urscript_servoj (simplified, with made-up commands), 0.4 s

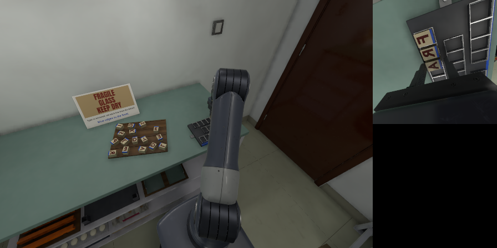R joints 35 55 61 0 65 -125, 524 -328 891, 0 1 -100, -100 0 0, 46. Torso joints 496. Base. Head -26 47. Camera 13 117 1522, 61 -31 -73, -45 -90 0
servoj([0.6171, 0.9513, 1.0670, 0.0038, 1.1281, -2.1867])
rq_move(148)
set_torso([0.496])
set_base([0.000, 0.000, 0.0000])
set_head([-0.4616, 0.8154])

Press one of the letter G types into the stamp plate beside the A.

servoj([0.5763, 0.8544, 1.1338, 0.0041, 1.1584, -2.0878])
set_base([0.000, 0.000, -0.0002])
set_head([-0.4586, 0.8153])
